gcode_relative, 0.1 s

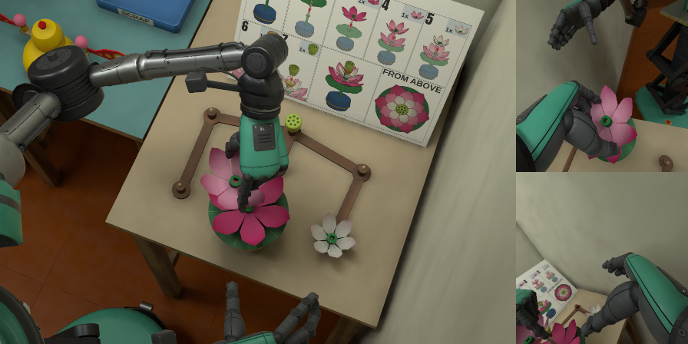R 439 63 299, 41 79 -45, 91 -37 18, 96, tips 15 -12 123, 21 106 124, 4 106 125, -13 107 122, -28 104 102. L 421 268 238, -29 -3 -96, -8 100 0, 54, tips 15 0 124, 15 -92 127, 6 -45 63, -10 -42 56, -22 -42 51. Base. Camera 378 -141 1343, 7 35 -93, 99 -17 1

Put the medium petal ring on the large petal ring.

T2 G91 G1 X3.7 Y-3.7 Z-4.9 A0.0 B0.0 C-1.4 S38.5
